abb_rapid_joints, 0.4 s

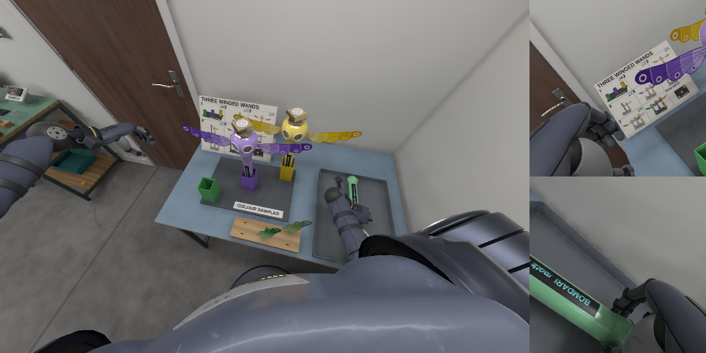R joints -10 11 10 87 -34 -99 107, 264 -483 50, -17 -17 -97, -45 -86 23, 36, tips 15 19 124, 24 68 125, 7 71 125, -10 40 61, -21 40 55. L joints 62 53 -65 77 102 -45 -24, 644 266 341, 6 -27 -96, -80 56 -20, 33, tips 15 -23 124, 21 -71 125, 4 -70 125, -12 -71 121, -28 -74 109. Torso joints 873. Base. Head -16 57. Camera 118 -20 811, 52 -15 -84, -28 -96 0
T_ROB_R: MoveAbsJ [-9.6,11.3,9.8,87.0,-34.0,-99.4,106.9], vmax, fine, tool0;
T_ROB_R: g_MoveTo 36.0;
T_ROB_R: Set_thumb [15.3,18.6,124.4];
T_ROB_R: Set_index [24.1,68.1,125.1];
T_ROB_R: Set_middle [6.8,71.2,125.0];
T_ROB_R: Set_ring [-9.9,40.2,61.2];
T_ROB_R: Set_little [-20.8,39.7,54.7];
T_ROB_L: MoveAbsJ [62.0,53.2,-65.1,77.0,101.7,-44.9,-24.0], vmax, fine, tool0;
T_ROB_L: g_MoveTo 32.8;
T_ROB_L: Set_thumb [14.8,-22.7,124.5];
T_ROB_L: Set_index [20.7,-70.6,125.1];
T_ROB_L: Set_middle [3.7,-70.4,125.0];
T_ROB_L: Set_ring [-12.1,-71.0,121.5];
T_ROB_L: Set_little [-27.8,-73.5,109.0];
Set_torso [872.6];
Set_base [0.0,0.0,0.0];
Set_head [-16.0,57.0];

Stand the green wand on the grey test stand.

T_ROB_R: MoveAbsJ [-9.5,11.4,9.9,87.0,-33.9,-99.4,106.8], vmax, fine, tool0;
T_ROB_R: g_MoveTo 21.5;
T_ROB_R: Set_thumb [18.4,56.5,111.3];
T_ROB_R: Set_index [21.5,48.6,119.1];
T_ROB_R: Set_middle [5.6,51.3,117.1];
T_ROB_R: Set_ring [-9.8,41.1,56.5];
T_ROB_R: Set_little [-21.1,40.5,51.7];
T_ROB_L: MoveAbsJ [62.0,53.3,-65.1,77.0,101.7,-44.9,-24.0], vmax, fine, tool0;
T_ROB_L: g_MoveTo 33.1;
T_ROB_L: Set_thumb [14.7,-22.4,124.2];
T_ROB_L: Set_index [21.4,-71.5,125.9];
T_ROB_L: Set_middle [3.7,-70.5,124.9];
T_ROB_L: Set_little [-27.9,-73.7,109.0];
Set_base [-0.1,0.0,0.0];
